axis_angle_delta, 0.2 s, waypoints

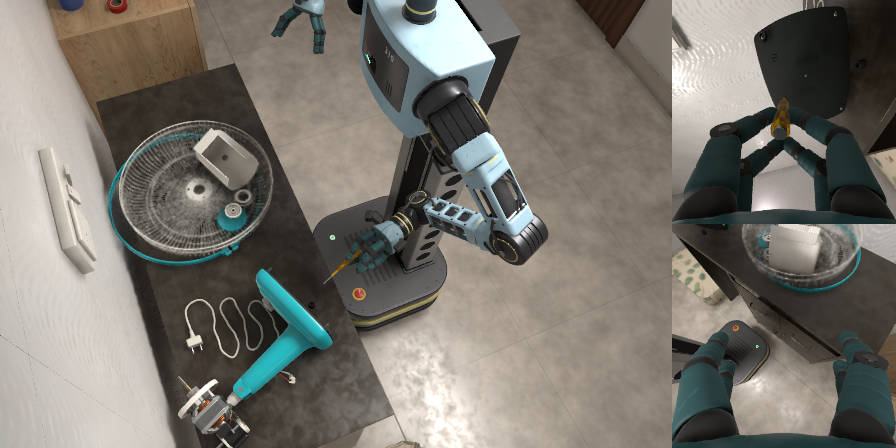R 158 -390 994, 49 41 -77, 63 -77 -1, 112, tips 19 -66 131, 19 66 131, -19 66 131, -19 -66 131. L 267 268 923, 94 31 -12, -18 16 -97, 7, tips 19 10 131, 19 -13 131, -19 -5 130, -19 5 130. Camera 596 772 2234, -22 -42 -88, -92 39 4

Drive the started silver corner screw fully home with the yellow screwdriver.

right position: 0.0 0.0 0.0; rotation: -0.93 0.34 -0.15 0.1; index: 0.0 0.0 0.0; middle: 0.0 0.0 0.0; ring: 0.0 0.0 0.0
left position: -0.4 3.6 0.3; rotation: -0.93 -0.28 0.24 16.6; gripper: 0.0; thumb: 0.0 -2.3 -1.3; index: 0.1 3.6 -2.5; middle: 0.0 3.0 -2.2; ring: 0.0 -3.1 -2.3
